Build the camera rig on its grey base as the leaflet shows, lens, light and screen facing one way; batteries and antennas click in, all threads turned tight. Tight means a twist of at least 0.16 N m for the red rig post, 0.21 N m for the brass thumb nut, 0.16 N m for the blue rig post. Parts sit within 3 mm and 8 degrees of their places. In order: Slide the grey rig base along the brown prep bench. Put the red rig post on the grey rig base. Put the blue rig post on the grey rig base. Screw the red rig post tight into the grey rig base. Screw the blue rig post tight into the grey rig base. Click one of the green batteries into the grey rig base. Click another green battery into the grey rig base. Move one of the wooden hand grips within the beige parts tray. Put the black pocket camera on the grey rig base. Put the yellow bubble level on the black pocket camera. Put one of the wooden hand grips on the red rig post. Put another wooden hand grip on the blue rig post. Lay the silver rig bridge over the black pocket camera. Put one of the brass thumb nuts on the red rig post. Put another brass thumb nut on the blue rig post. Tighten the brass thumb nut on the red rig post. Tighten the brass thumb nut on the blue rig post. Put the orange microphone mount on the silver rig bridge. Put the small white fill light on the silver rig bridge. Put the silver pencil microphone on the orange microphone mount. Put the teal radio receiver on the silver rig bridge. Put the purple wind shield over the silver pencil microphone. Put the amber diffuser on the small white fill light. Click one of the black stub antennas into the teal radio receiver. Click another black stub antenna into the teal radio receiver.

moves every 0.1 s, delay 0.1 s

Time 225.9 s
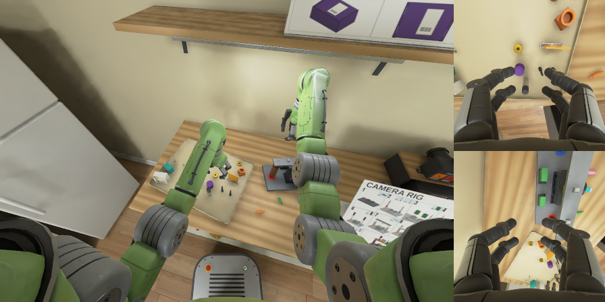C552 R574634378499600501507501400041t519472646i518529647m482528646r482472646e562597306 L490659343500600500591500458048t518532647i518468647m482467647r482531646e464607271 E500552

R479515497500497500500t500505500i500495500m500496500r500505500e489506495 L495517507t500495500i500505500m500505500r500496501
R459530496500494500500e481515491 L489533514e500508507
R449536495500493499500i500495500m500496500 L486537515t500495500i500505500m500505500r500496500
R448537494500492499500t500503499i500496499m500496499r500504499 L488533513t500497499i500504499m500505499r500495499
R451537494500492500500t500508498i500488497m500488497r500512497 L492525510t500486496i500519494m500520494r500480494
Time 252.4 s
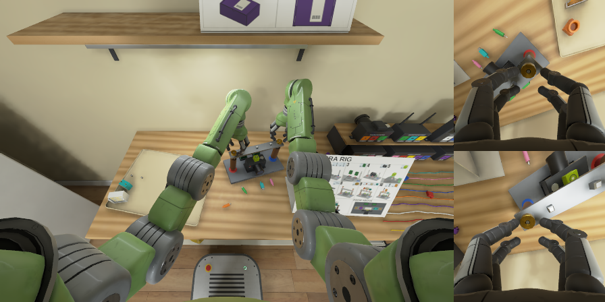C552 R567647385499600501401499489033t518476646i518525647m482524646r482476646e559598309 L510647368501600497402501521033t518525646i518476646m482476646r482524646e478594299 E500552

R491499496501446500500e498501501 L491499498501446500500e494503498
R492499493500446500500 L491499496500447500500
R493498492500446500500e498498500 L491500495500447500500e494504496
R495498492500446500500e499501500 L492499494500446500500e495505495
R496500491500445500500e499502500 L494499493500446500500e496504494
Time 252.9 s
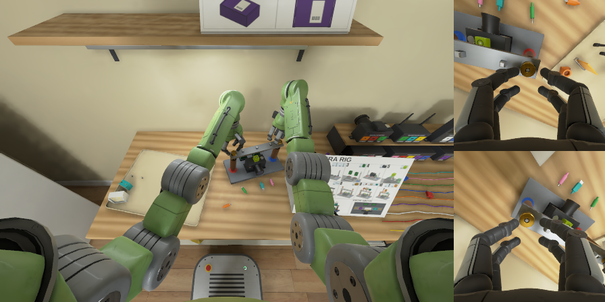C552 R563647383498600500450499414033t518476646i518525647m482524646r482476646e557598307 L507647367502600499424501435033t518525646i518476646m482476646r482524646e475596296 E500552

R498499491501445500500 L496499492500446500500
R500500490500448502500e500500497 L497500490500447500500e497503493
R502501493497463513500 L498502491500456500500e498506494
R504503498492480525500 L499507493500466500500
R506503501490489530500 L501508495500471500500
